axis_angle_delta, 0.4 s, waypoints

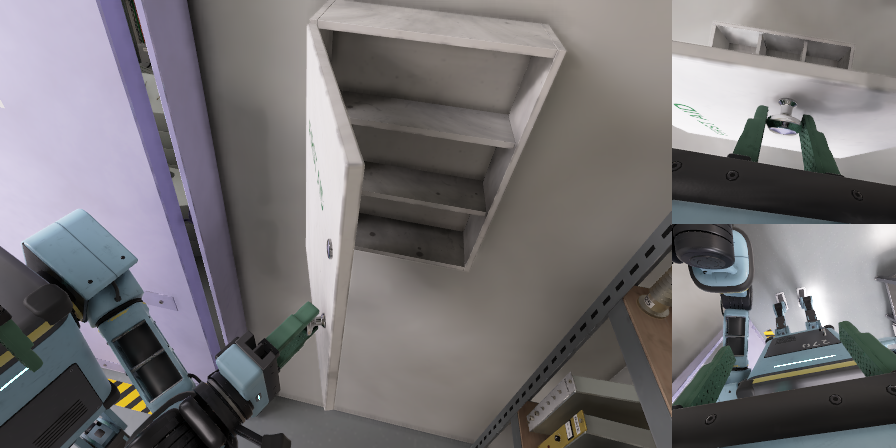R 299 13 1476, 0 0 -100, 0 -100 0, 110. L 467 292 1384, 20 98 8, -7 10 -99, 34. Camera 618 48 1823, -33 66 -68, 87 49 6

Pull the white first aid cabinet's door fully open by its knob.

right position: 0.0 0.1 0.0
left position: -7.7 -3.4 -0.2; rotation: 0.80 -0.50 0.33 2.8; gripper: 0.0
